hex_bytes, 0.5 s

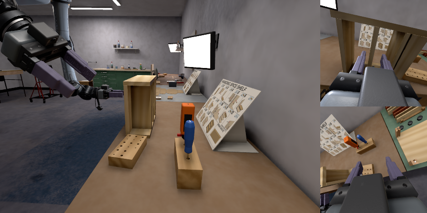R -174 46 339, 72 69 9, -17 30 -94, 70. L -215 186 881, 100 0 -6, -6 0 -100, 45. Base. Camera 1227, 1 28 96, 100 -2 0

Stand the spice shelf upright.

7C98148388008008004187AC80180080080080085480780C808
